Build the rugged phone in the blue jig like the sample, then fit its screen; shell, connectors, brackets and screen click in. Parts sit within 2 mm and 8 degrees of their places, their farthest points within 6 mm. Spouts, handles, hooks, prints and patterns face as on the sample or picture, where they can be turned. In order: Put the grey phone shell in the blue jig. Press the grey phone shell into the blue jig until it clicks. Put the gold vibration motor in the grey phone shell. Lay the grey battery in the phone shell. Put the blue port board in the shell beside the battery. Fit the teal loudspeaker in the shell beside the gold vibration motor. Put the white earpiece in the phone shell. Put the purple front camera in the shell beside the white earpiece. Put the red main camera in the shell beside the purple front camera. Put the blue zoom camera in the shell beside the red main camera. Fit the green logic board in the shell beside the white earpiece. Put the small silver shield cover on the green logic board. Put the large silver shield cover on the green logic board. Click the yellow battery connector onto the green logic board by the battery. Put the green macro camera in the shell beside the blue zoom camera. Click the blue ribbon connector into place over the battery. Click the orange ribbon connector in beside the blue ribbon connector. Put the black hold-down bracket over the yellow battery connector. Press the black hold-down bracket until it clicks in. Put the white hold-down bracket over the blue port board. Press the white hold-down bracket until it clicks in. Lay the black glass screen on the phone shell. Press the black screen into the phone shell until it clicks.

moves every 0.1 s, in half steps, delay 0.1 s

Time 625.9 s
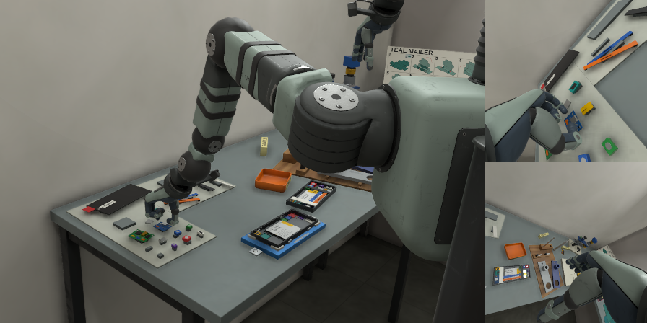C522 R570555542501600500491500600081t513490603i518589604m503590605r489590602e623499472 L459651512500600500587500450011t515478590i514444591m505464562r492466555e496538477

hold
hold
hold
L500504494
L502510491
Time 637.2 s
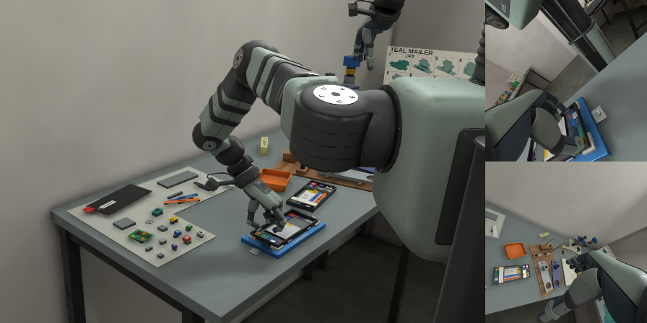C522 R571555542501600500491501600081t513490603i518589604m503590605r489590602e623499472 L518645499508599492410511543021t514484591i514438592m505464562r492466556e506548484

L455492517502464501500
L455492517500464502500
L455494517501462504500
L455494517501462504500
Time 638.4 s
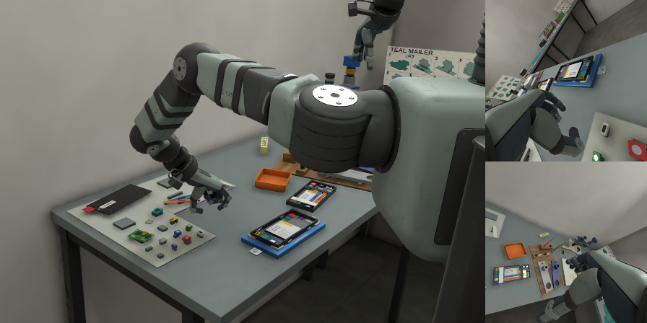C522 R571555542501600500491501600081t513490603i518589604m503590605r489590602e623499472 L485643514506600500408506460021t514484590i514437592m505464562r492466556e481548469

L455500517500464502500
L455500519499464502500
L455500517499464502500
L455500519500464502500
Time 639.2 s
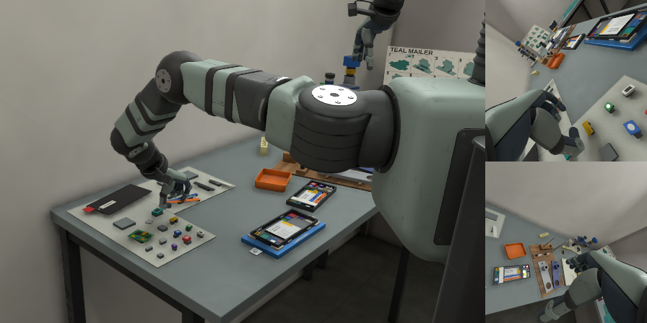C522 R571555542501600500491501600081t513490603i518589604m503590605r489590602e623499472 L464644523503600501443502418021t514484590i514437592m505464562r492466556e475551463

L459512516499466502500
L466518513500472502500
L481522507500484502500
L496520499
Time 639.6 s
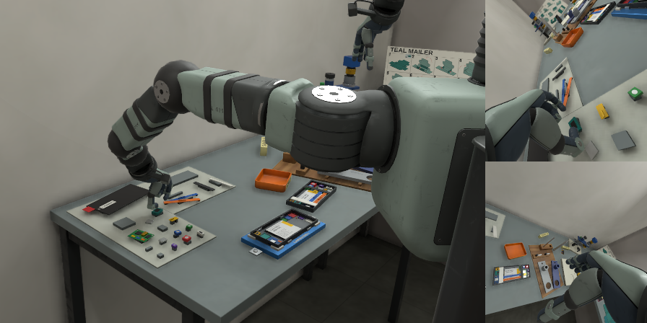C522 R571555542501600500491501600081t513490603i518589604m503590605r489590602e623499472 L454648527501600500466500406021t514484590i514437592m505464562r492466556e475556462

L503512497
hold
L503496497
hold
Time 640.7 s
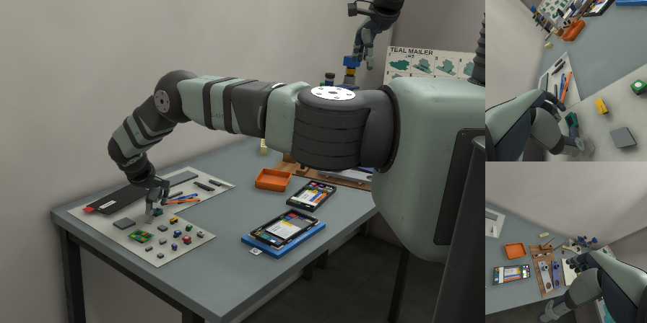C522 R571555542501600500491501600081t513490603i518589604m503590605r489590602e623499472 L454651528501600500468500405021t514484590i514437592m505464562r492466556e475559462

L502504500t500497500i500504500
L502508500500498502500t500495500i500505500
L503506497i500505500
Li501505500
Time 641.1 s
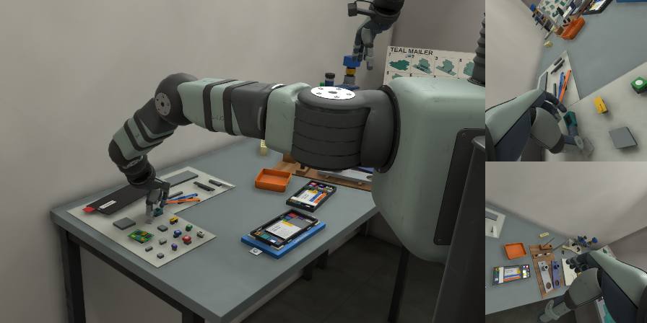C522 R571555542501600500491501600081t513490603i518589604m503590605r489590602e623499472 L453652528500600500469500405016t514481590i514441592m505464562r492466556e475560463

Lt501498500i501505500
Lt501498500i501505500
Lt500501500i500501500
Lt500499499i500502498m500500499r500500499
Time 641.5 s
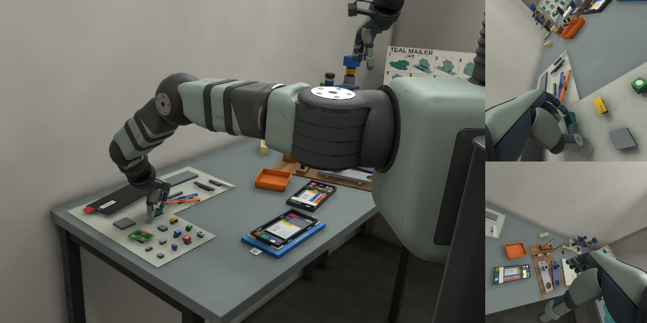C522 R571555542501600500491501600081t513490603i518589604m503590605r489590602e623499472 L454652528500600500469500405012t514480591i515445592m505464562r492466556e475560463

Lt500498499i500503498m500500497r500500497
Lt500496499i500504499
Lm500500497r500500498
Lm500500497r500500498
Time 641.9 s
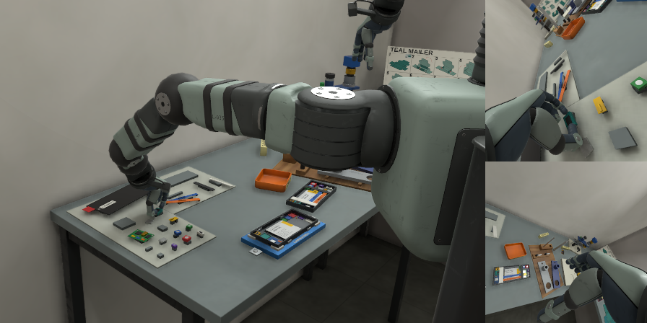C522 R571555542501600500491500600081t513490603i518589604m503590605r489590602e623499472 L454652528500600500469500405012t514479591i514445592m505464560r492466553e475560463

L503496497i501505498r500500498
L503482497m500500498r500500498
L507466496
L534460487497506497500
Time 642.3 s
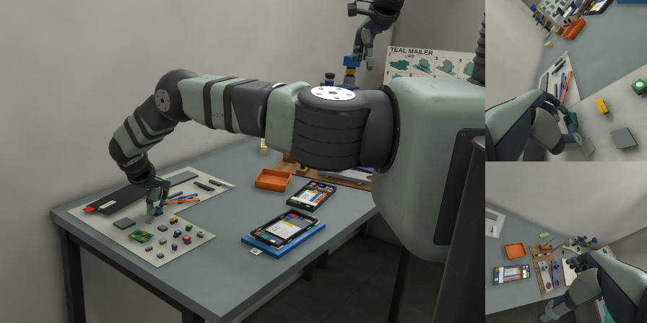C522 R570555542501600500491501600081t513490603i518589604m503590605r489590602e623499472 L454650528500600500469500405012t514479591i515445592m505464557r492466551e475558463

L565462478495510495500m500499499r500499499
L583470471492512494500
L592480465492514494500
L596488464492514494500
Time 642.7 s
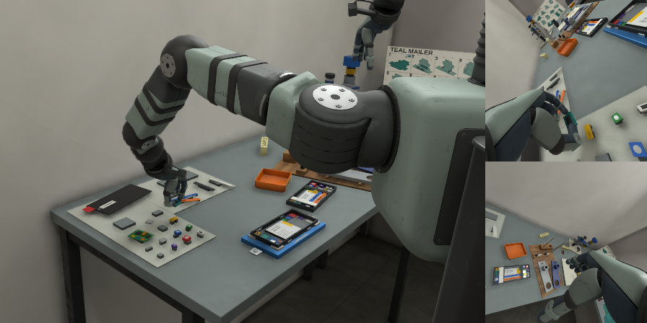C522 R571555542501600500491500600081t513490603i518589604m503590605r489590602e623499472 L468643523504600495462497408012t514479591i515445592m505463556r492465550e477544464

L598490463490516492500
L596494464490516492500e526470514
L596496464490514494500e529474516
L599500465490514494500e531480519
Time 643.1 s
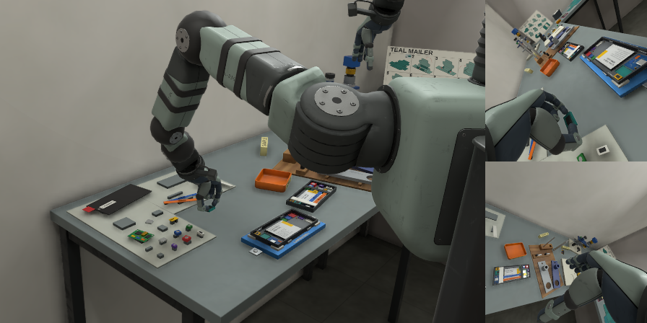C522 R571555542501600500491501600081t513490603i518589604m503590605r489590602e623499472 L489642514508599488451493413012t514479591i515445592m505463556r492465550e483534468

L599502465490514494500
L593504467490514494500
L587506468491514496500
L572510474491512496500
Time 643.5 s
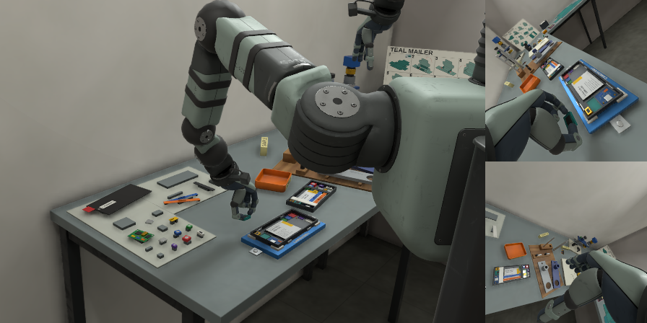C522 R571555542501600500491501600081t513490603i518589604m503590605r489590602e623499472 L509643507510597480442489419012t514479591i515445592m505463556r492465550e491530472

L554514478493508498500
L532516486498504499500
L511516495
L503510497
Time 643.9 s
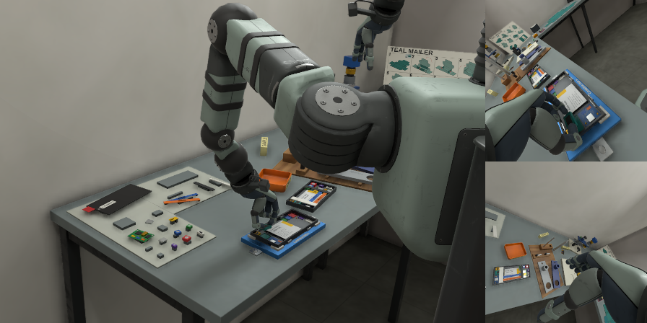C522 R571555542501600500491501600081t513490603i518589604m503590605r489590602e623499472 L519646503510596475438487423012t514479591i515445592m505463556r492465550e496531476

L501504498
hold
hold
L500502500493498496500
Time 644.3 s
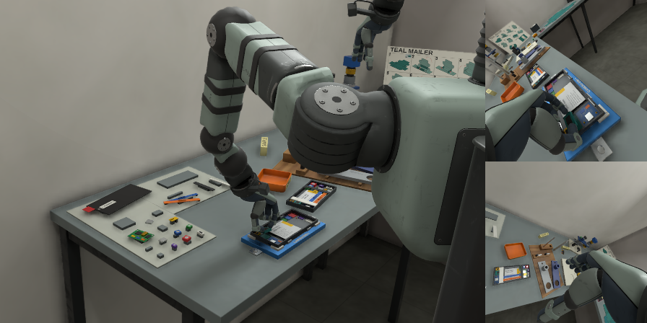C522 R571555542501600500491501600081t513490603i518589604m503590605r489590602e623499472 L519647503510596475438487423012t514479591i515445592m505463556r492465550e496533476

L499506502488496493500
L500508500
L501508496
L501506496
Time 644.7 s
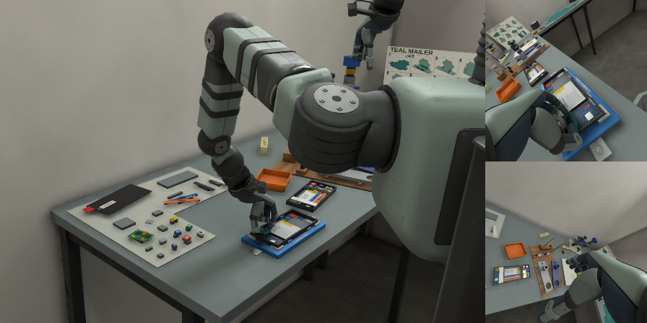C522 R570555542501600500491501600081t513490603i518589604m503590605r489590602e623499472 L519649503514594470439485422012t514479591i515445592m505463556r492465550e495535476

L501502498
L502500500
L502500501
L502500501498500500500
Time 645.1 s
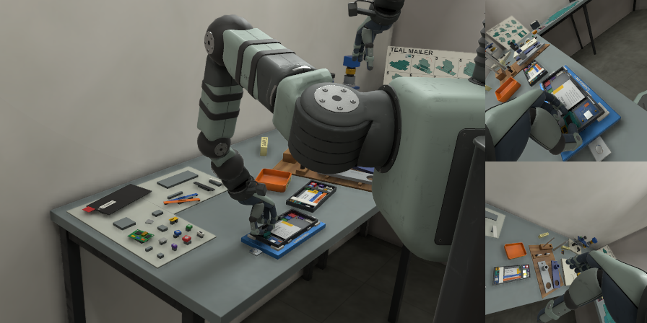C522 R571555542501600500491500600081t513490603i518589604m503590605r489590602e623499472 L519650503514595471439485422012t514479591i515445592m505463556r492465550e495536477

hold
Lt499497498
hold
Lt499498499i501504499
Lt499499500i500501500
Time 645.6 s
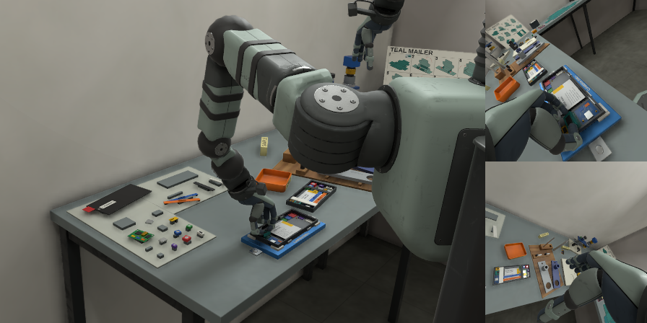C522 R571555542501600500491500600081t513490603i518589604m503590605r489590602e623499472 L519650503514594470439484423012t515479591i515445592m505463556r492465550e495537477

Lt500501500i500499500
hold
Lt500501500i500498500
Lt500502500
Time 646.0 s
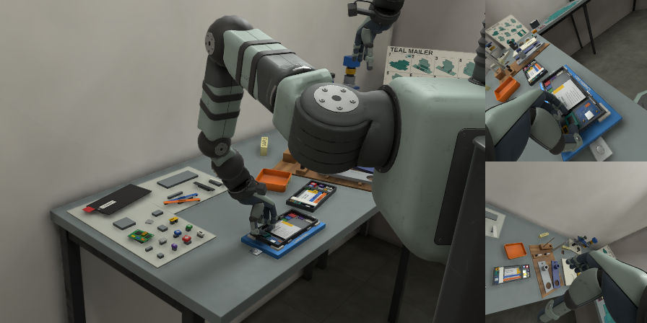C522 R571555542501600500491501600081t513490603i518589604m503590605r489590602e623499472 L519650503514594470439484423014t514480591i515444592m505463556r492465550e495537477

Lt500503500i500497500
Lt500502499i499496499m500501503r500501503
Lt500500499i499497499m500500505r500501504
Lm500500505r500501504
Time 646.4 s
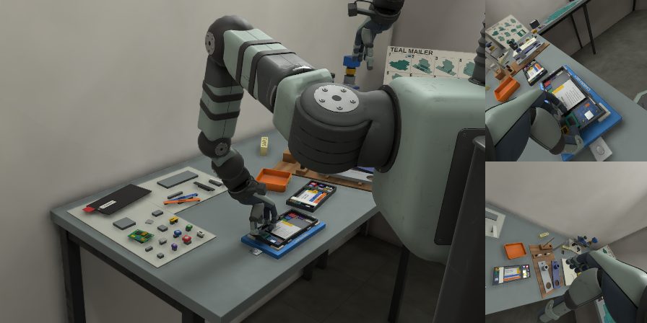C522 R571555542501600500491501600081t513490603i518589604m503590605r489590602e623499472 L519650503514594470439484423018t514482591i514441592m505463557r492466551e495537477

Lr500500503
L501496498m500500502
L501494498
L501492498
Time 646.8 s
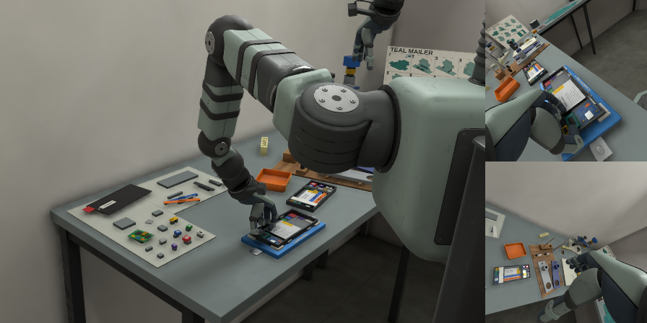C522 R571555542501600500491501600081t513490603i518589604m503590605r489590602e623499472 L519650503514594470439484423017t514482590i514440591m505463562r492466555e495536477

L501490498
L501492498
hold
hold
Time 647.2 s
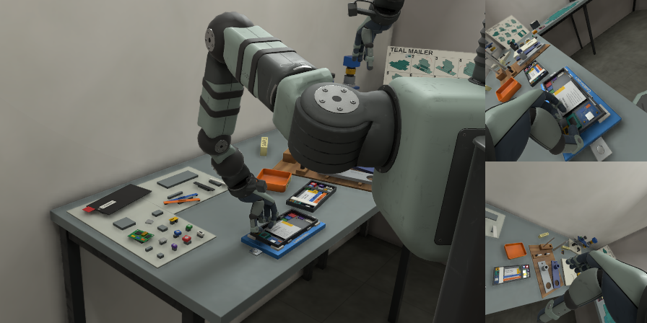C522 R571555542501600500491501600081t513490603i518589604m503590605r489590602e623499472 L519648503514594470439484423017t514482590i514440591m505463562r492466555e495535476

hold
hold
hold
L502500500
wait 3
L497486497502494501500t499498500i500501500
L491476496504488501500t500495499i501505499m500500499r500500499
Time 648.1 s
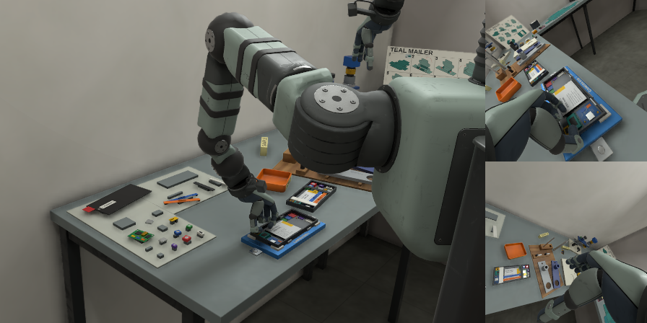C522 R571555542501600500491501600081t513490603i518589604m503590605r489590602e623499472 L519649503514594470439484423017t514482590i514440591m505463562r492466555e495535477

L481478497505478503500t500499500i500501500m500500501r500500501
L474486496505468503500m500500501r500500501
L472492497507466504500
L470494497507466504500
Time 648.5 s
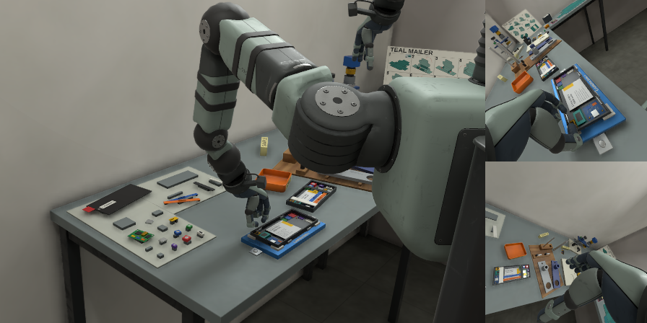C522 R571555542501600500491501600081t513490603i518589604m503590605r489590602e623499472 L515645503517595475453486413014t514479590i514442591m505463562r492466555e492531473

L472494497505466505500
L472494497506466507500
L472496497506466507500
L473496498504466507500
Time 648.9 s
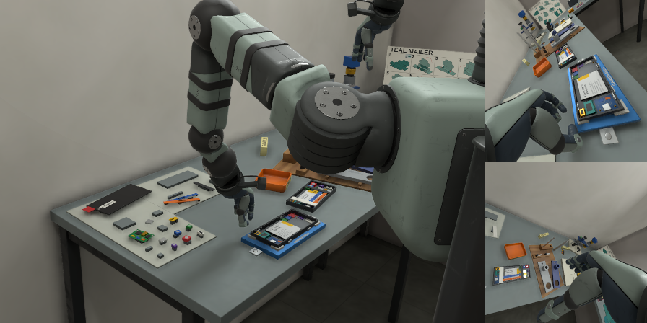C522 R571555542501600500491501600081t513490603i518589604m503590605r489590602e623499472 L508644503518597485478489403015t514480590i514441591m505463563r492466556e488528469

L473496498504464507500
L474498496504466507500
L474498496504466507500
L473498498504466507500
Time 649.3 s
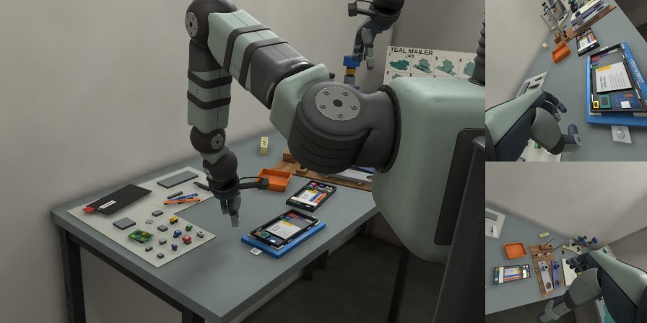C522 R571555542501600500491501600081t513490603i518589604m503590605r489590602e623499472 L501644503516598492505492400015t514480590i514441591m505463563r492466556e487527468

L473498498502466508500
L475500498502466508500
L475500498502464508500
L474502496500464508500
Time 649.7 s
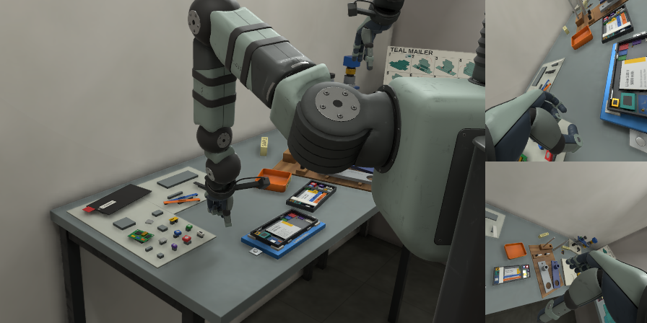C522 R571555542501600500491501600081t513490603i518589604m503590605r489590602e623499472 L495644504512599498531495405015t514480590i514441591m505463563r492466556e489526468

L473502498500466508500
L473502498500466508500
L473502498498464509500
L475506498498466509500
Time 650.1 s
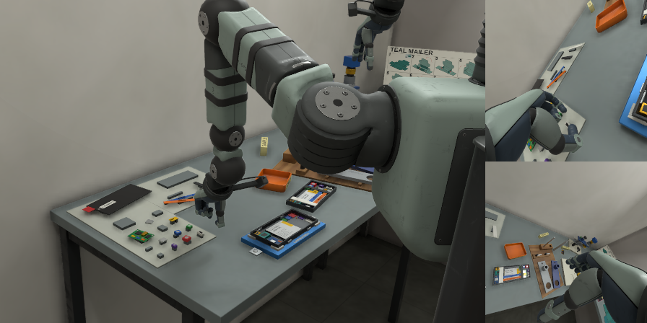C522 R571555542501600500491501600081t513490603i518589604m503590605r489590602e623499472 L488645503506600501555497417015t514480590i514441591m505463563r492466556e493527472

L477514499500468508500
L479520499500472506500
L487522497499484502500
L497520497
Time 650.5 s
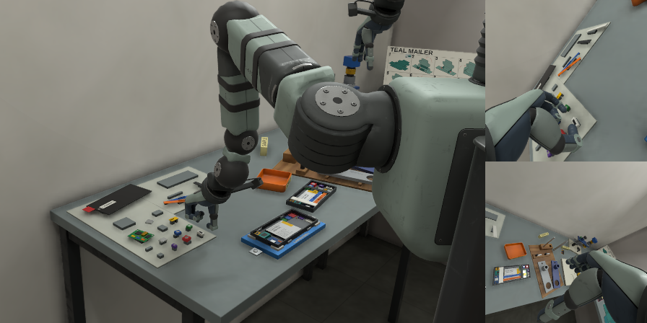C522 R571555542501600500491501600081t513490603i518589604m503590605r489590602e623499472 L482648504500600500574500432015t514480590i514441591m505463563r492466556e497531476

L501512498
hold
L504498499500500502500
hold
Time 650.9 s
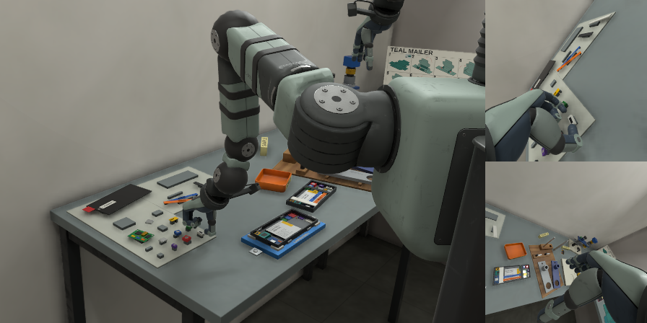C522 R570555542501600500491501600081t513490603i518589604m503590605r489590602e623499472 L481651504500600500575500434015t514480590i514441591m505463563r492466556e498534478

hold
L501504498500502500500t500498500i500501500
L499508496t501495500i501505500
L499506496500502498500
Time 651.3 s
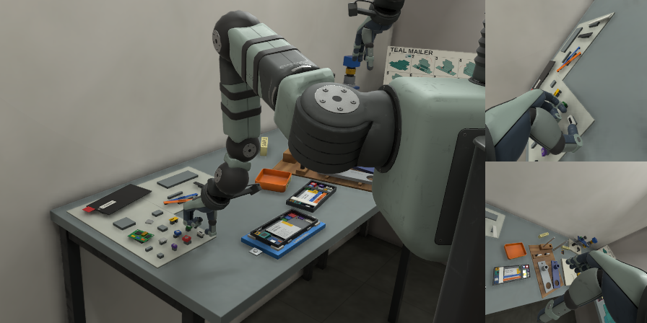C522 R571555542501600500491501600081t513490603i518589604m503590605r489590602e623499472 L482651504499600500575500433015t514480590i514441591m505463563r492466556e498535478

Lt500497500i500505500
Lt500498500i500505500
Li501505500
Li501505500
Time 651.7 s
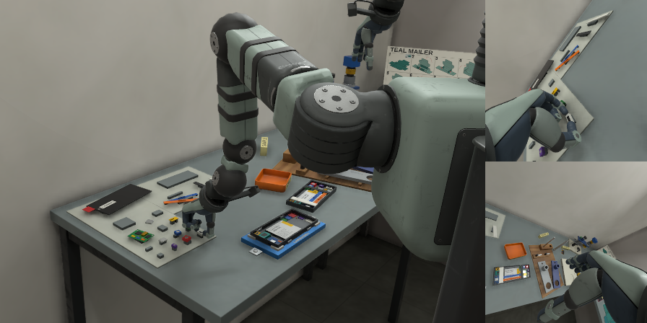C522 R570555542501600500491501600081t513490603i518589604m503590605r489590602e623499472 L481652503500600499574499433007t515475591i515447592m505463563r492466556e497535478

Lt500500499i500501499m500500499r500500499
Lt500498498i500502498m500500497r500500497
hold
Lt500496499i500504499m500500497r500500498
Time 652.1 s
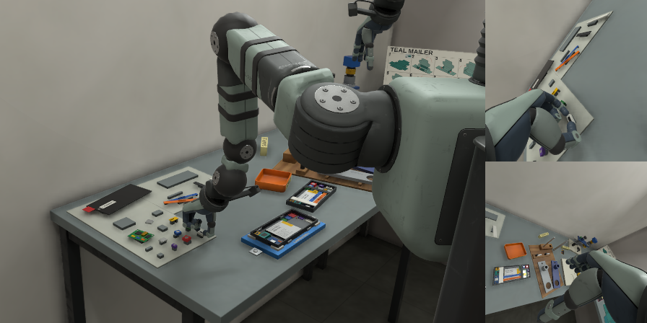C522 R571555542501600500491500600081t513490603i518589604m503590605r489590602e623499472 L481652503500600499574499433007t515476590i515449591m505463561r492466555e497535478

Lm500500497r500500498
L502496500t500497499r500500498
L504484499m500500497r500500498
L508468500
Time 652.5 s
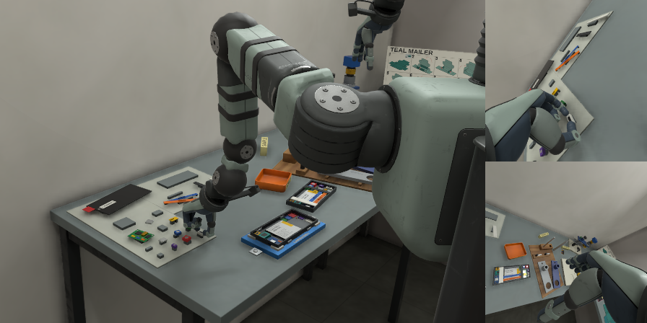C522 R571555542501600500491501600081t513490603i518589604m503590605r489590602e623499472 L481652503500600499574499433007t514475591i515449592m505463558r492466552e497535478

L531462507501498498500
L560464516502498493500i501504498r500499499
L582474523501498489500
L592482529501498487500
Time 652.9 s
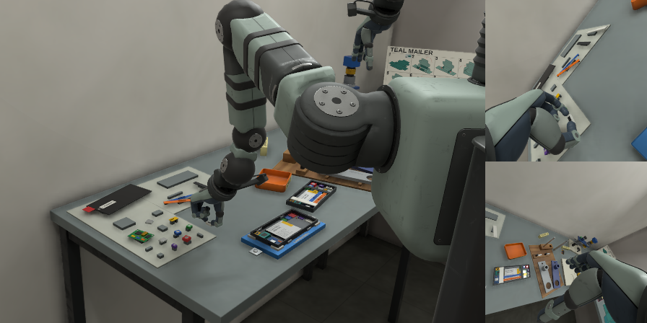C522 R570555542501600500491500600081t513490603i518589604m503590605r489590602e623499472 L488645505503600500575498433007t514475591i515449592m505463556r492466550e501529477

L596488528501496487500
R501500498 L596492530503496487500
L596496528503496487500
L596498528503498487500
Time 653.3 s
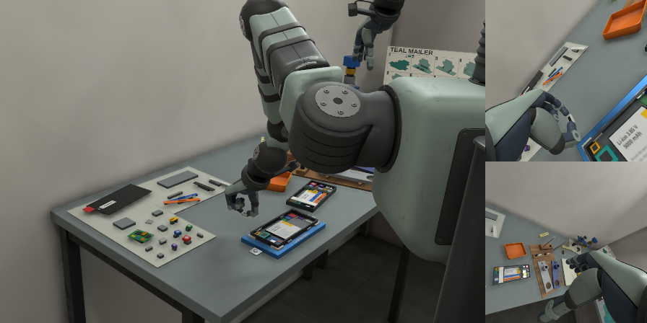C522 R571555542501600500491501600081t513490603i518589604m503590605r489590602e623499472 L509643512513599502576491435007t514475591i515449592m505463556r492465550e511527480

L596500528503498487500
L594502528503496487500
L589506527503496487500
L582508525501498489500
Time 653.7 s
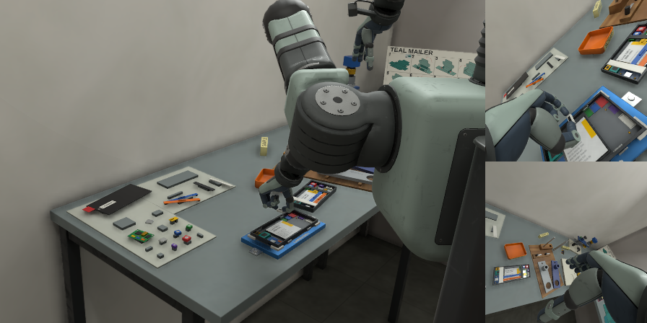C522 R571555542501600500491501600081t513490603i518589604m503590605r489590602e623499472 L530643519522597504576485437007t514475591i515449592m505463556r492465550e521529484

L569510520502498491500
L552514512502498493500
L528518505
L509518502
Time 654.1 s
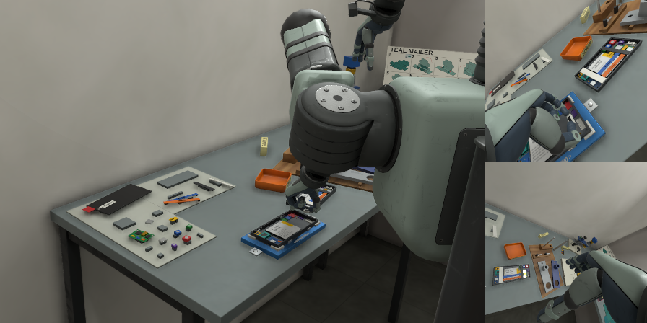C522 R571555542501600500491501600081t513490603i518589604m503590605r489590602e623499472 L545646523529596506576481438007t514475591i515449592m505463556r492465550e529534486

hold
L500502498
hold
hold
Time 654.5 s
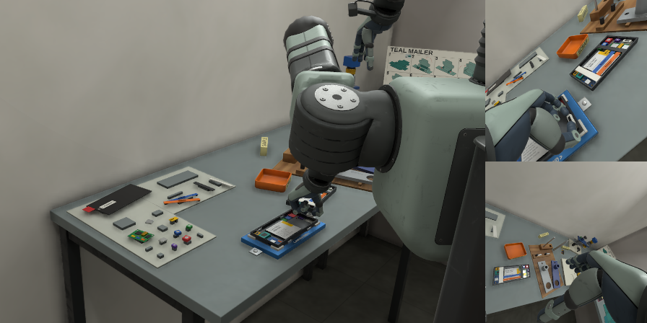C522 R571555542501600500491501600081t513490603i518589604m503590605r489590602e623499472 L546648524529595506576480438007t514475591i515449592m505463556r492465550e530536486

L499502494500498498500
L496506493500496498500
L497508497
L500506498
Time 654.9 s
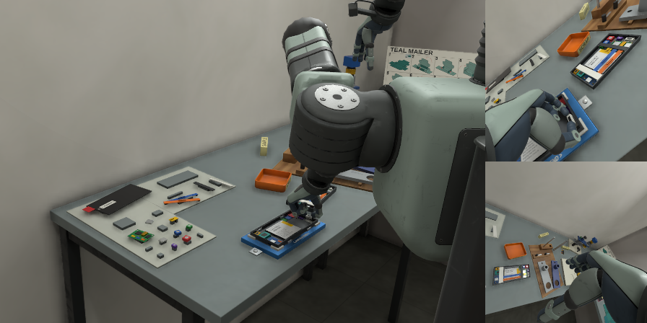C522 R571555542501600500491500600081t513490603i518589604m503590605r489590602e623499472 L546649523530595506577479439007t514475591i515449592m505463556r492465550e530537487

L501506498
L501504498
L502502500
hold
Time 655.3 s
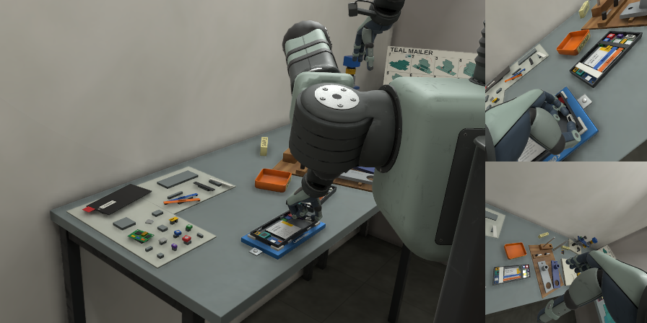C522 R571555542501600500491501600081t513490603i518589604m503590605r489590602e623499472 L546651523530595506577479439007t514475591i515449592m505463556r492465550e530538487

L500500498t501497499
hold
hold
hold
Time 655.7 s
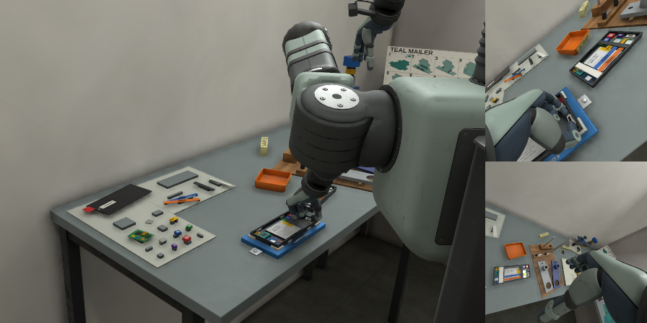C522 R571555542501600500491501600081t513490603i518589604m503590605r489590602e623499472 L546651524530595506577479439007t515475591i515449592m505463556r492465550e530539487

Lt500498499i500502499
Lt499500500i500500501
Lt500501500i500499500
hold
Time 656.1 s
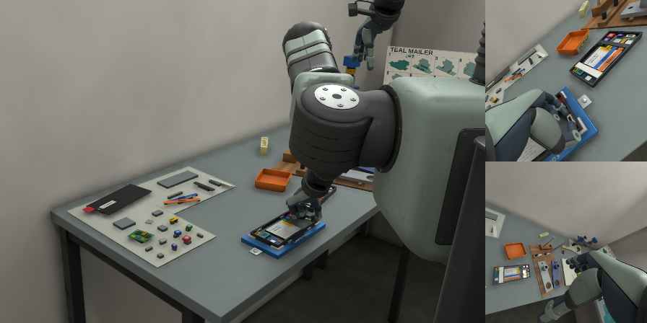C522 R571555542501600500491501600081t513490603i518589604m503590605r489590602e623499472 L546651524530595506577479439007t515476591i515449592m505463556r492465550e530539487

Lt500503500i500496500m500500501r500500501
Li499495500m500500504r500501503
Lt499500500m500500505r500501504
Lm500500505r500501504
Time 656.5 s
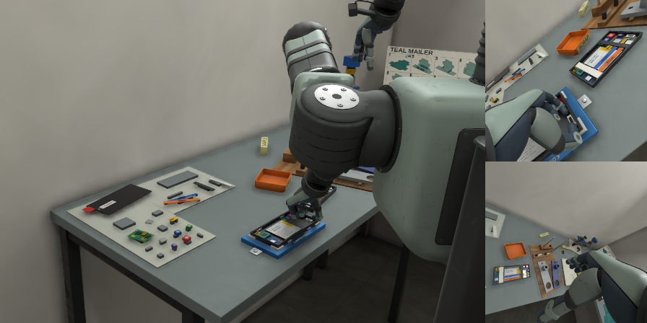C522 R571555542501600500491501600081t513490603i518589604m503590605r489590602e623499472 L546651524530595506577479439012t515478591i515445592m505463558r492466552e530539487

L501496498t500499500
L501494498
L501492498r500500501
L500490498
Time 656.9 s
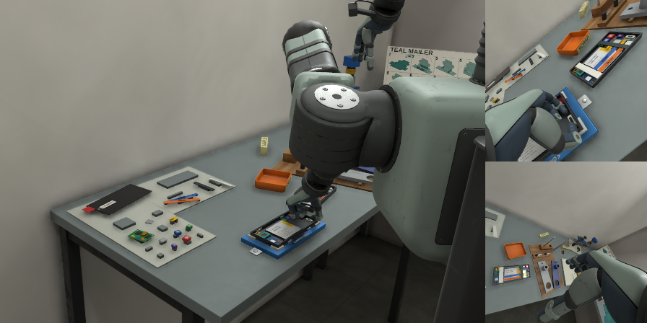C522 R571555542501600500491501600081t513490603i518589604m503590605r489590602e623499472 L546651523530595506577479439011t514477591i514444592m505463562r492466555e530538487

L500492498
L501496498
hold
hold
L495484495
